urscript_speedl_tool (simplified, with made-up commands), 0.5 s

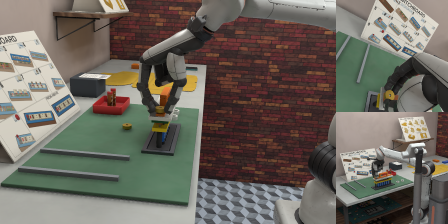R -8 238 800, -1 100 -2, -90 0 44, 18, tips 20 47 176, 34 85 178, 10 87 178, -14 59 81, -31 59 73. Base. Camera 368, 1 30 95, 100 -4 0

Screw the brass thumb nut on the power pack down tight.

speedl(in_tool([0.001, 0.000, 0.000, -0.02, 0.00, 0.30]), a=5)
rq_move(248)
set_thumb([0.003, -0.001, 0.000])
set_index([0.000, 0.005, 0.000])
set_middle([-0.001, -0.005, -0.004])
set_ring([-0.002, 0.003, 0.000])
set_little([0.000, 0.000, 0.000])
set_base([0.000, 0.000, 0.000])
